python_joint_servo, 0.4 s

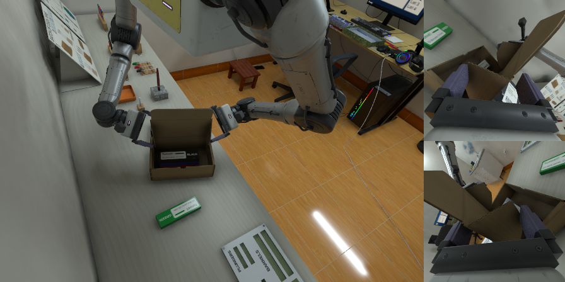R joints -5 28 -52 93 92 -80 113, 97 -46 932, -70 68 -23, 62 41 -67, 91. L joints -43 16 -69 77 54 80 156, -75 34 940, 97 -14 -22, -1 -86 52, 93. Torso joints 605. Base. Camera 318 484 1539, -46 -48 -75, -80 58 12
right.servo_j([-0.092, 0.481, -0.902, 1.631, 1.612, -1.405, 1.980])
right.gripper.move(0.091)
left.servo_j([-0.745, 0.272, -1.203, 1.337, 0.949, 1.392, 2.728])
left.gripper.move(0.093)
torso.move(0.605)
base.move(0.000, 0.000, 0.000)

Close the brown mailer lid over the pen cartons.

right.servo_j([-0.027, 0.397, -0.946, 1.512, 1.568, -1.430, 2.037])
left.servo_j([-0.719, 0.305, -1.195, 1.334, 0.998, 1.341, 2.804])
